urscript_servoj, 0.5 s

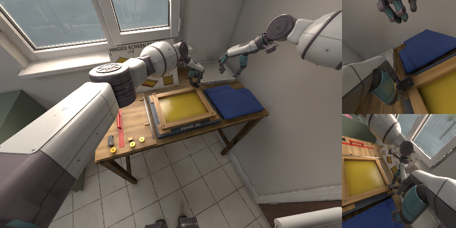R joints 113 70 -97 95 107 -51 -30, 728 -400 224, -1 0 -100, 68 74 -1, 50, tips 22 23 153, 30 93 155, 6 93 154. L joints 98 -6 -89 35 108 -54 -47, 848 -263 67, -6 -1 -100, -21 98 0, 4, tips 22 -41 153, 24 -75 154, 9 -56 79. Torso joints 486. Base. Head -8 54. Camera 185 -10 641, 59 -8 -80, -13 -99 0
servoj([1.9788, 1.2261, -1.6933, 1.6567, 1.8737, -0.8911, -0.5184]) # right
rq_move(148) # right
set_thumb([0.022, 0.023, 0.153]) # right
set_index([0.030, 0.093, 0.155]) # right
set_middle([0.006, 0.093, 0.154]) # right
servoj([1.7028, -0.1123, -1.5534, 0.6110, 1.8919, -0.9338, -0.8139]) # left
rq_move(246) # left
set_thumb([0.022, -0.041, 0.153]) # left
set_index([0.024, -0.075, 0.154]) # left
set_middle([0.009, -0.056, 0.079]) # left
set_torso([0.486])
set_base([0.000, 0.000, 0.0000])
set_head([-0.1344, 0.9353])

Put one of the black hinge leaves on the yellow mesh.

set_middle([0.006, 0.094, 0.154]) # right
servoj([1.7018, -0.1195, -1.5507, 0.5996, 1.8922, -0.9363, -0.8192]) # left
rq_move(255) # left
set_thumb([0.024, -0.055, 0.149]) # left
set_index([0.025, -0.063, 0.151]) # left
set_head([-0.1334, 0.9352])
